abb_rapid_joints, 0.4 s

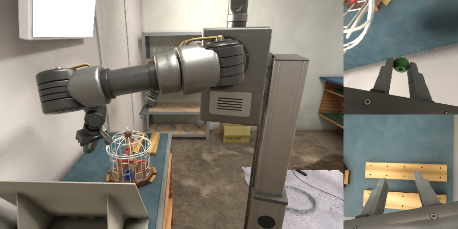R joints 91 50 -117 112 -38 -22 -67, 548 -275 1020, 42 24 -87, 49 -87 0, 44. L joints 82 26 -105 96 -49 -28 -53, 609 124 1002, 44 -21 -87, 42 91 0, 25. Torso joints 898. Base. Camera 22 800 1451, 29 -90 -34, -95 -30 -1
T_ROB_R: MoveAbsJ [90.7,50.4,-117.2,112.0,-37.9,-22.4,-67.4], vmax, fine, tool0;
T_ROB_R: g_MoveTo 44.3;
T_ROB_L: MoveAbsJ [82.4,26.0,-105.2,95.7,-48.9,-27.8,-53.4], vmax, fine, tool0;
T_ROB_L: g_MoveTo 25.0;
Set_torso [898.5];
Set_base [0.0,0.0,0.0];

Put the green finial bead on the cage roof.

T_ROB_R: MoveAbsJ [90.4,50.5,-117.3,111.9,-37.6,-22.5,-67.7], vmax, fine, tool0;
T_ROB_L: MoveAbsJ [91.5,17.8,-102.9,110.9,-72.1,-31.6,-12.5], vmax, fine, tool0;
T_ROB_L: g_MoveTo 0.5;
Set_torso [900.6];
Set_base [-0.1,0.0,0.0];
